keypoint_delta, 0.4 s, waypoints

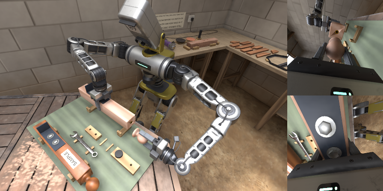R -205 598 589, 0 100 0, 62 0 78, 64. L 12 587 376, -78 0 62, 0 100 0, 52. Base. Camera 726, 2 66 75, 100 -3 0

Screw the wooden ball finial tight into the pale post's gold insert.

R501495500505501508492501492 L500500518500491501500511501 B500500500
